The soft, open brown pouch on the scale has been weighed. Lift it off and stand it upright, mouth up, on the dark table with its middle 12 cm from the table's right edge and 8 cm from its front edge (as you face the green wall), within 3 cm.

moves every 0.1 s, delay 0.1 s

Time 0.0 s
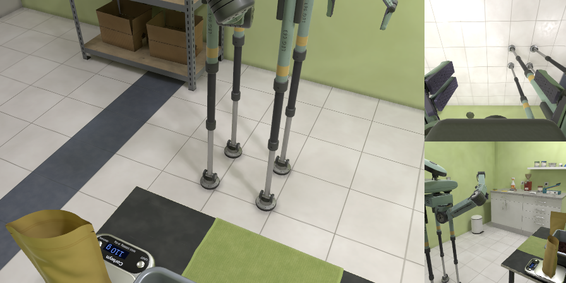C542 R589615486500600500411500545120e510594472

hold
R495500496
R488500489499501500500
R477500480497503499500
R468501471496505499500
R461501466495506499500e461506507
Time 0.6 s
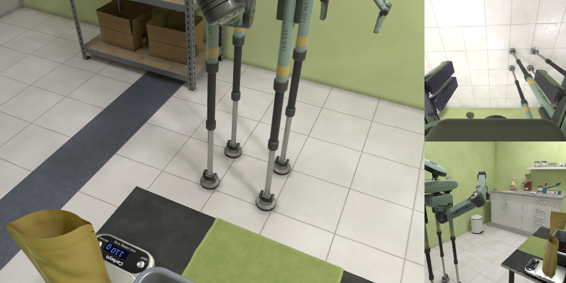C542 R583615479501600497412502548120e504595472

R458500463495507500500e457501513
R458500464494508500500e455492521
R459500463493509499500e458495521
R458501463492509499500e463500519
R458501463492509499500e465497523
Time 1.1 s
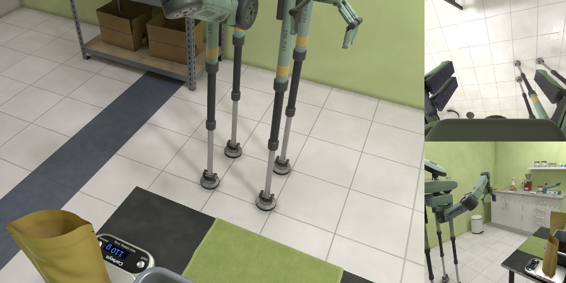C542 R560615460502599486420509559120e482595479

R459500464492509499500e468497523
R459499464491510499500
R459500463491511499500
R458501462491511499500
R458501463491511499500
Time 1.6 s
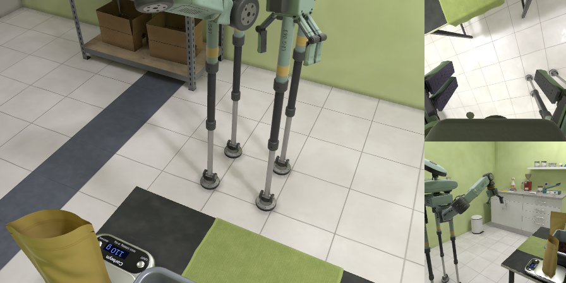C542 R538615440500596472432521571120e466597490

R459500464490511499500
R458500463490511499500
R459500463490511499500
R459500463491511499500
R459500463491512499500
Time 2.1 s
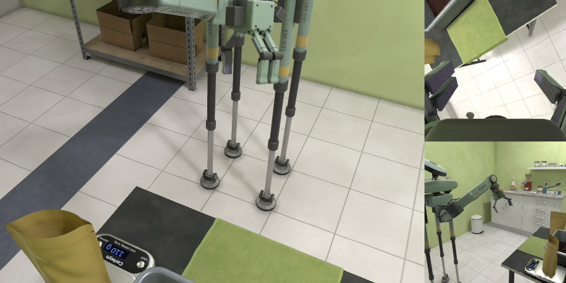C542 R515616420495590457448535578120e456601497

R458500463490512499500e491511504
R459500463490511499500
R460501464491510499500
R458501463491510499500e496514498
R460500464491509499500e498515495
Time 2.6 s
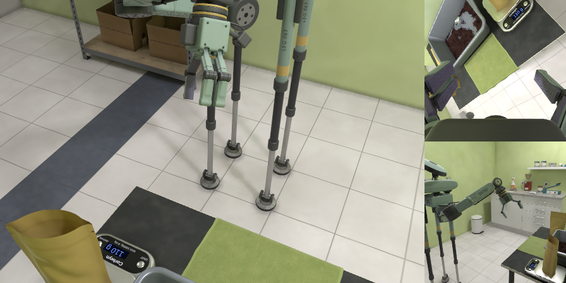C542 R492616401486582445466548581120e452606499

R460501463491509499500e500511494
R460500463492509499500e502507494
R460501463493509499500e505506492
R460502463493508499500e507506489
R461502463493507499500
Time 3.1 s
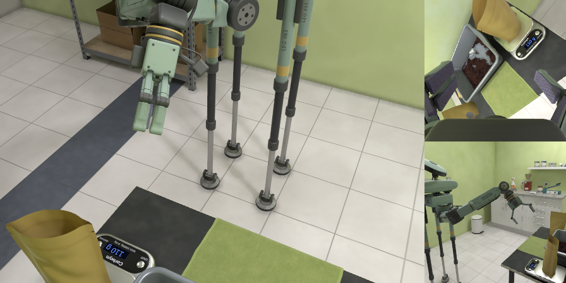C542 R470616381478575437480560578120e453611495

R460501463494506499500
R460501463495505500500
R462501464496504500500
R465501466
R472500473
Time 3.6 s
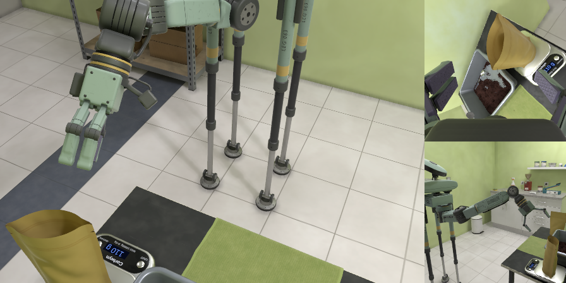C542 R447617362473570434489565575120e461612486

R482500481
R491500488
R498500494
hold
hold
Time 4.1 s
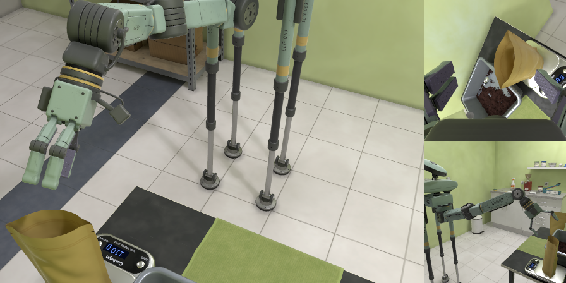C542 R440618355473570434488566574120e473609478

hold
hold
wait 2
R501500499
hold
hold
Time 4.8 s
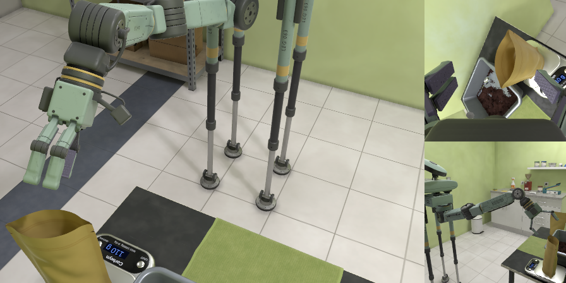C542 R440618355473570434488566574120e474609478

hold
R499506497
R498514493
R496525489499500500500
R494532486
R494536485499500501500
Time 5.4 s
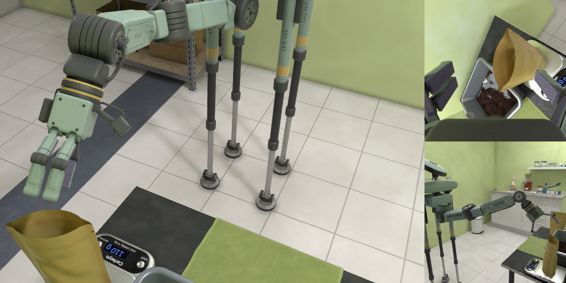C542 R439623352473569433488566574120e475612476

R496536487499499501490
R496536491
R497534494499500500460
R499525497499500500460
R500518500500500500460
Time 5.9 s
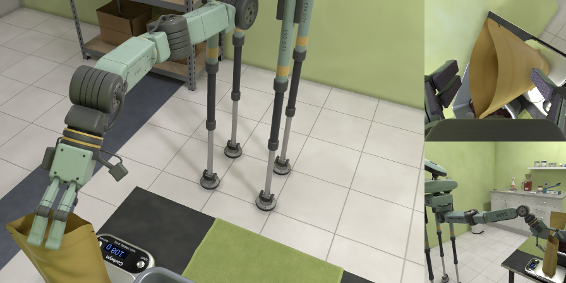C542 R437642346473568432487567573107e475621473

R500509502500500500460
R501502504500500500490
R499499506500500500490
R500498505500500500490
R500499505500500500490
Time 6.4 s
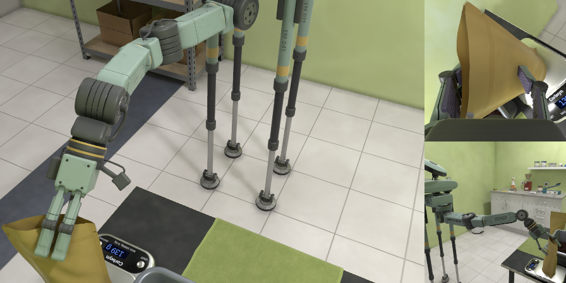C542 R437647348473568432487568573076e469625476

R500499505500500500490
R499499505500500500490
R500498505500500500490
R500498505500500500490
R499499505500500500490
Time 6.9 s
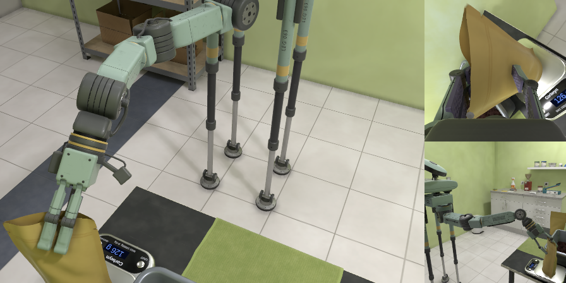C542 R437646350473568432487568572055e465626480

R500499505500500500490e494504504
R500499505500500500490
R500499503500500499490
R500499501500500500490
R500500500500500500490
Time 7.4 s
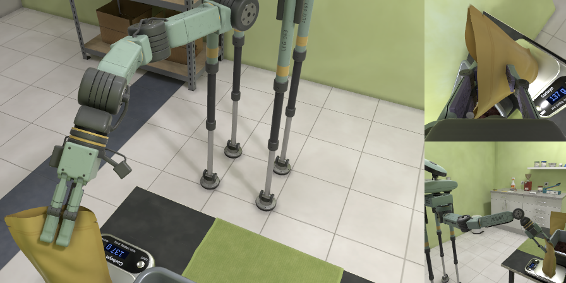C542 R437645353473568432487568572032e462627482

R500500500500500500490
R500500500500500500490
R500500500500500500490
R499500500500500500492
R499500500500500500493
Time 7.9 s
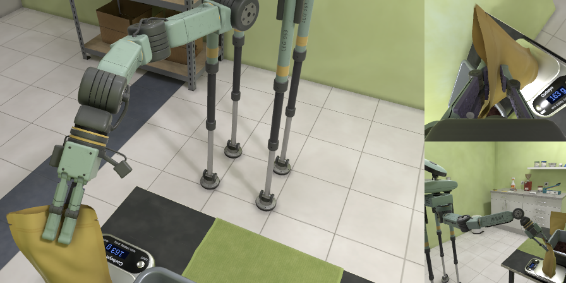C542 R437645353473568432487568572013e462627482

hold
R500500500500500500495
hold
hold
hold
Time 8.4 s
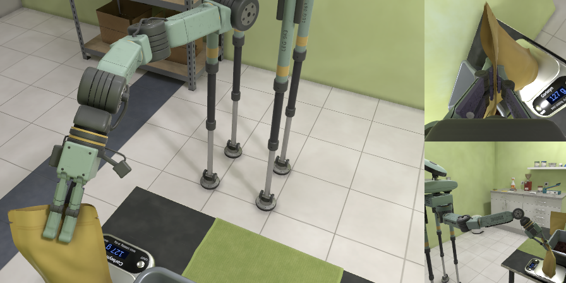C542 R437645353473568432487568572002e462627482

R500497499
R500492499
R500484500
R500478501
R500478501501500500500
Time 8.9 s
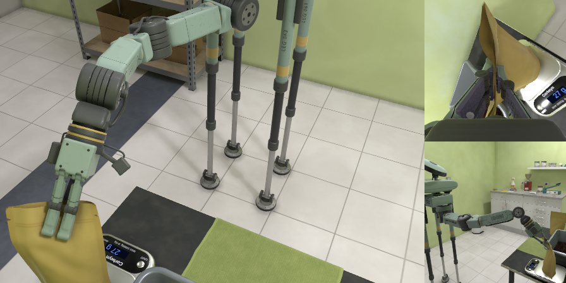C542 R436642353473568432487568572002e463625481

R500483500
R501491500
R500497500
hold
hold
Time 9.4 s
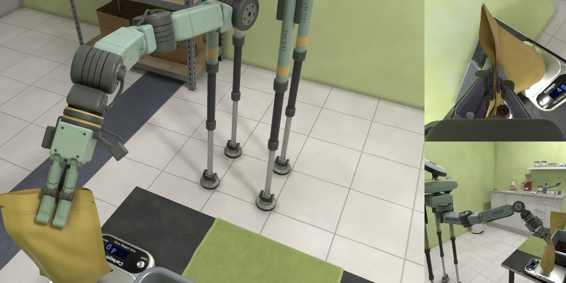C542 R437635353473568432487567573002e466620480

hold
hold
hold
hold
hold
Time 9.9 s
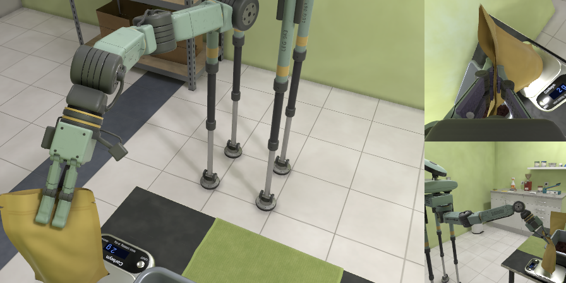C542 R436635353473568432487567573002e466620480

hold
hold
hold
hold
hold
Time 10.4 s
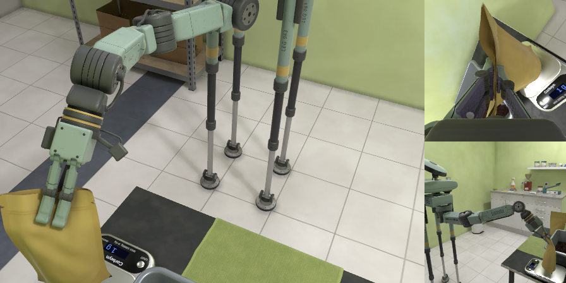C542 R437635353473568432487567573002e466620480

hold
hold
hold
hold
hold
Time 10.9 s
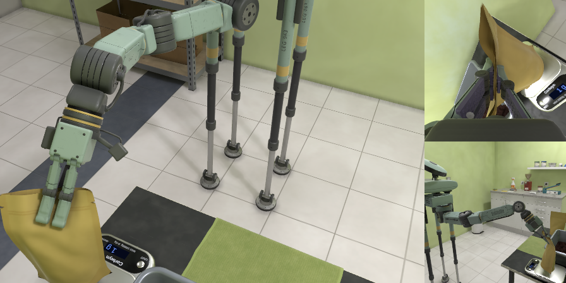C542 R436635353473568432487567573002e466620480

hold
hold
hold
hold
hold
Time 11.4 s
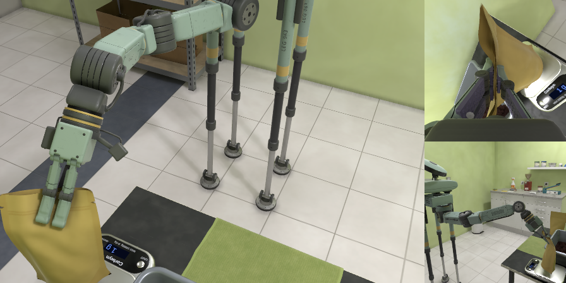C542 R436635353473568432487567573002e466620480

hold
hold
hold
hold
hold
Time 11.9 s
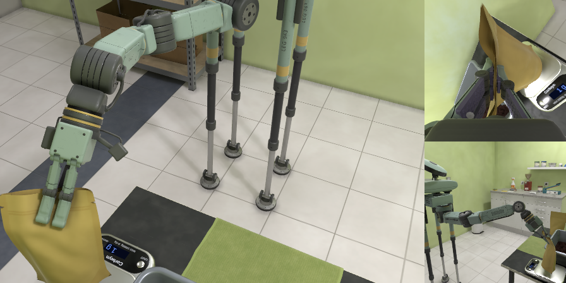C542 R437635353473568432487567573002e466620480

hold
hold
hold
hold
hold
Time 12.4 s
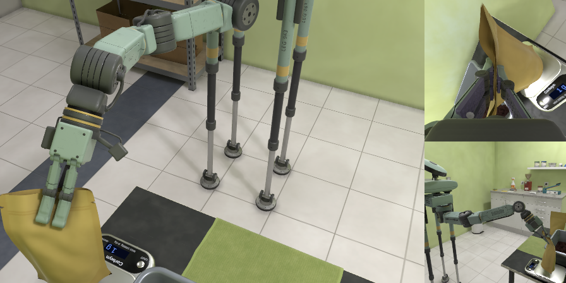C542 R437635353473568432487567573002e466620480

hold
hold
hold
hold
hold
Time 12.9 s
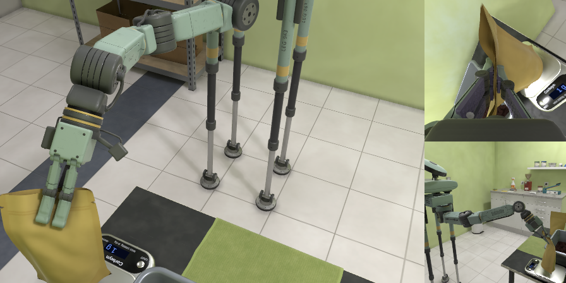C542 R436635353473568432487567573002e466620480

hold
hold
hold
hold
hold
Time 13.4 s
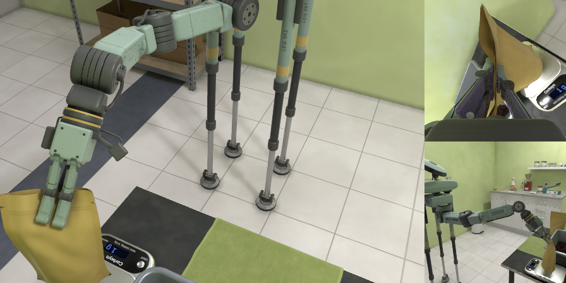C542 R437635353473568432487567573002e466620480

hold
hold
hold
hold
hold
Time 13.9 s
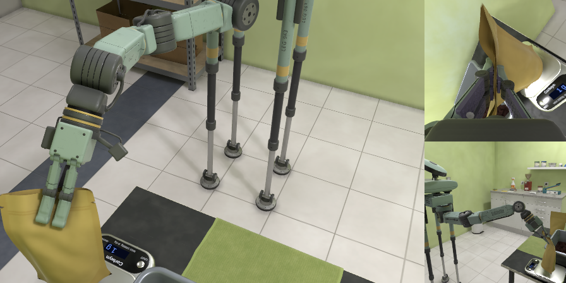C542 R436635353473568432487567573002e466620480

hold
hold
hold
R504499504502500500500
R508499508504500500500
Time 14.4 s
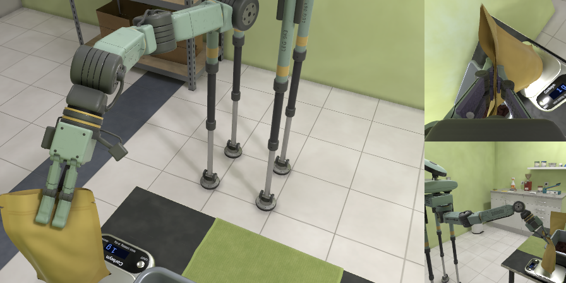C542 R437635353473568432487567573002e466620480

R513500513508501500500
R517501517511502500500
R522500520514502500500
R522500523515502500500
R523500523515502499500
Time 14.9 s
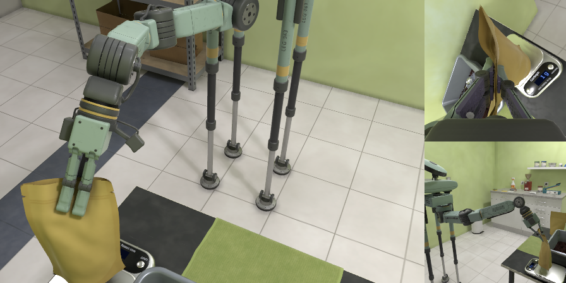C542 R444635360471578444489555583002e467617480

R522500522515503499500
R522500521515503500500
R521500520514502500500
R520500520513502500500
R518501519512502500500
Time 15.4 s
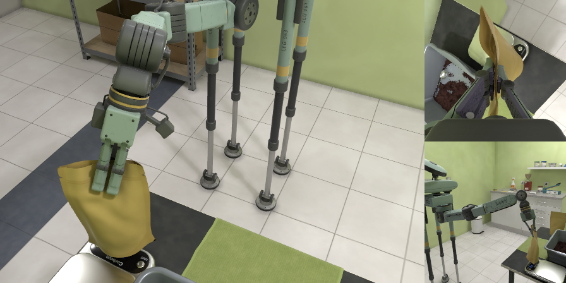C542 R456635372470590468493532595002e475611476

R518504517511502500500
R517508517511502500500
R516513516511502500500
R515516515511501500500
R514519514509501500500
